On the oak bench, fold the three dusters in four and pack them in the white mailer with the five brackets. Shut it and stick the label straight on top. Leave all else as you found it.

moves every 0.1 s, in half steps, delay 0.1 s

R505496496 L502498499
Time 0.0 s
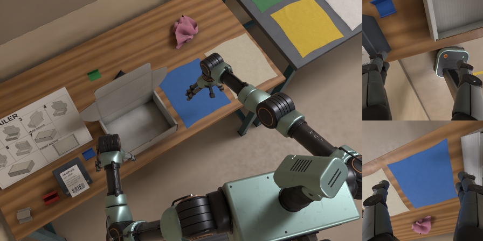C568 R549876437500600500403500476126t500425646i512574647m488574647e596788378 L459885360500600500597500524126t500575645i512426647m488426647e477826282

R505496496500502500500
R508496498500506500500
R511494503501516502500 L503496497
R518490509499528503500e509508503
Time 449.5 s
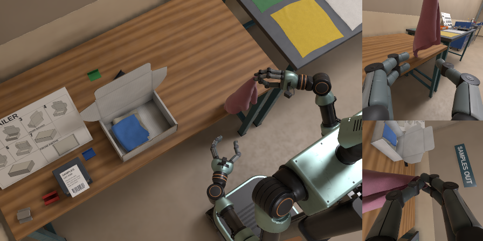C568 R596834433404519518485404523000t500496646i512504648m488504647e685870368 L573889386525509596597500475050t500534645i512467646m488467647e595857264

hold
hold
hold
hold
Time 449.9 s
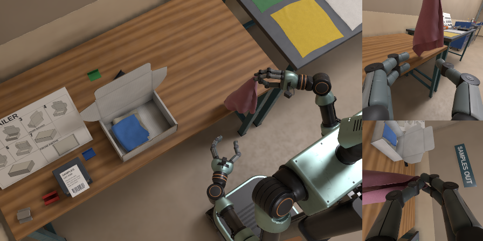C568 R596834433404519518485404523000t500496646i512504648m488504647e685870368 L573889386525509596597500475050t500534645i512467646m488467647e595857264

hold
hold
hold
hold
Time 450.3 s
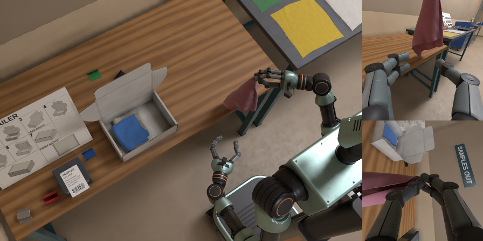C568 R596834433404519518485404523000t500496646i512504648m488504647e685870368 L573889386525509596597500475050t500534645i512467646m488467647e595857264

hold
hold
hold
hold
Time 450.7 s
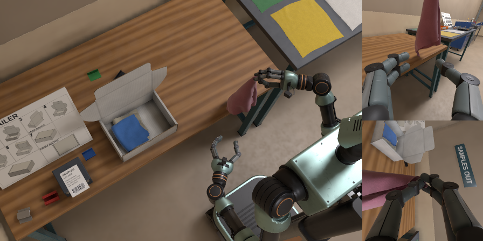C568 R596834433404519518485404523000t500496646i512504648m488504647e685870368 L573889386525509596597500475050t500534645i512467646m488467647e595857264

hold
hold
hold
hold
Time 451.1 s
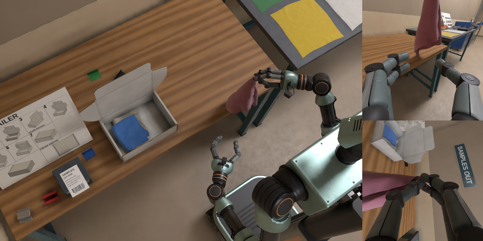C568 R596834433404519518485404523000t500496646i512504648m488504647e685870368 L573889386525509596597500475050t500534645i512467646m488467647e595857264

hold
hold
hold
hold
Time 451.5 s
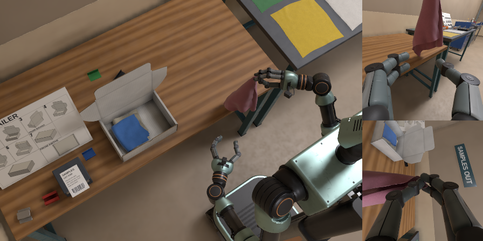C568 R596834433404519518485404523000t500496646i512504648m488504647e685870368 L573889386525509596597500475050t500534645i512467646m488467647e595857264

hold
hold
hold
hold
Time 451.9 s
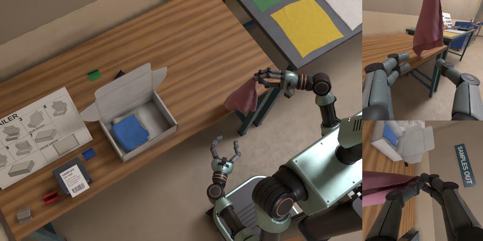C568 R596834433404519518485404523000t500496646i512504648m488504647e685870368 L573889386525509596597500475050t500534645i512467646m488467647e595857264

hold
hold
hold
hold
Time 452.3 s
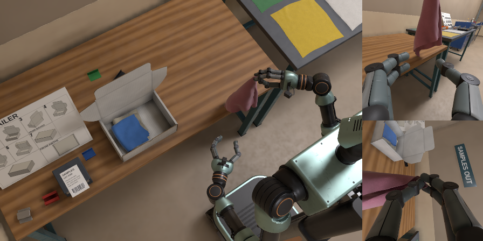C568 R596834433404519518485404523000t500496646i512504648m488504647e685870368 L573889386525509596597500475050t500534645i512467646m488467647e595857264

hold
hold
hold
hold
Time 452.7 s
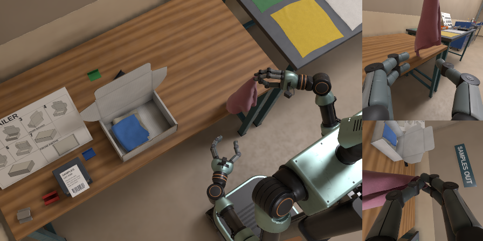C568 R596834433404519518485404523000t500496646i512504648m488504647e685870368 L573889386525509596597500475050t500534645i512467646m488467647e595857264

hold
hold
hold
hold
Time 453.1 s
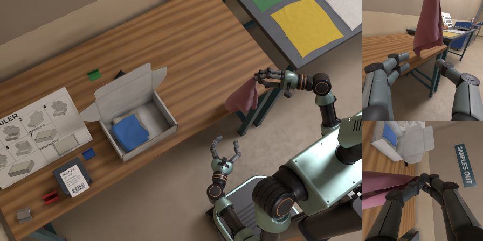C568 R596834433404519518485404523000t500496646i512504648m488504647e685870368 L573889386525509596597500475050t500534645i512467646m488467647e595857264

hold
hold
hold
hold
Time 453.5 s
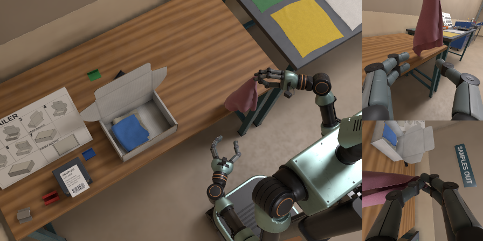C568 R596834433404519518485404523000t500496646i512504648m488504647e685870368 L573889386525509596597500475050t500534645i512467646m488467647e595857264

R502498499497500499500
R501498497494502500500
R501496497485504501500
R501496497478506503500
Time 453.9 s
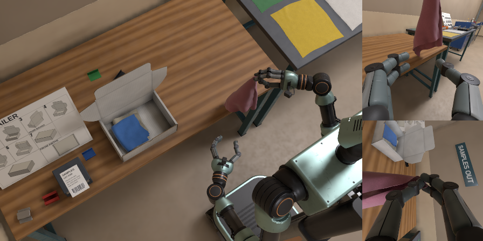C568 R596834433404520519485405526000t500496646i512504648m488504647e684870368 L573889386525509596597500475050t500534645i512467646m488467647e595857264

R501496497472506505500
R501498497468508506500
R501498497466508505500
R503498497466508505500
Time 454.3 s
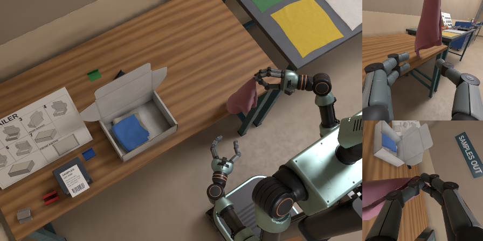C568 R596834432404521519491413549000t500496646i512504648m488504647e682870366 L573889386525509596597500475050t500534645i512467646m488467647e595857264

R501496497466508505500
R501496497466508507500
R501496497466508505500
R504498499466506505500
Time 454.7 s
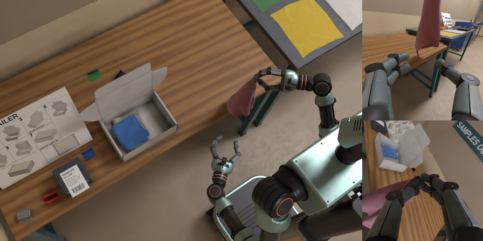C568 R596833432404522520497426567000t500496646i512504648m488504647e681870366 L573889386525509596597500475050t500534645i512467646m488467647e595857264

R504498499466506505500
R502498499468506504500
R501496497469506502500
R501496497468506500500
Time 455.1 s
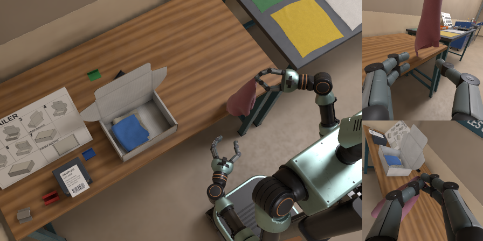C568 R596833432405523518502444583000t500496646i512504648m488504647e681870367 L573889386525509596597500475050t500534645i512467646m488467647e595857264

R501496497468506500500
R501496497470506499500
R503496497472506499500
R503496497472506497500
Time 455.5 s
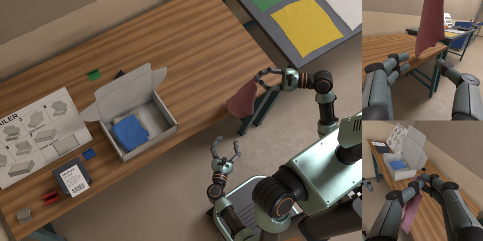C568 R596833432406528517506466594000t500496646i512504648m488503647e679870370 L573889386525509596597500475050t500534645i512467646m488467647e595857264

R501498497472506497500
R502496499470506497500
R502496499470506497500
R501496497472506497500
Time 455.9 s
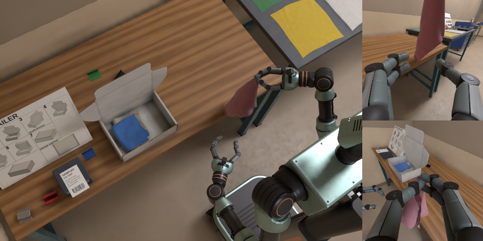C568 R597833431407533515510484598000t500496646i512504648m488503647e677870373 L573889386525509596597500475050t500534645i512467646m488467647e595857264

R501496497473506496500
R501496497473508496500
R501498497472508497500
R503498497472508497500
